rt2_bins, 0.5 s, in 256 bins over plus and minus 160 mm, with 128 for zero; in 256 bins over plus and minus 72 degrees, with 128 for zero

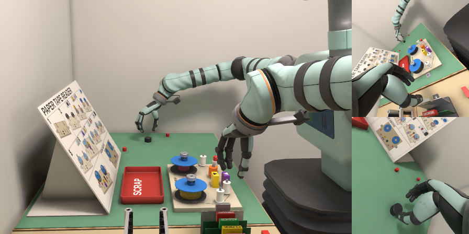R 521 -517 53, 0 0 -100, 96 27 0, 35, tips 13 16 104, 20 63 106, 6 63 106. L 352 170 172, 0 0 -100, -35 94 0, 33, tips 13 -17 104, 18 -62 105, 3 -62 105. Base. Camera 530 802 438, -9 -97 -25, -100 8 3

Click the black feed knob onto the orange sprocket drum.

0 127 128 101 128 128 128 166 128 131 128 128 124 128 128 124 128 128 128 128 128 128 128 151 128 128 128 128 128 128 128 128 128 128 128 128
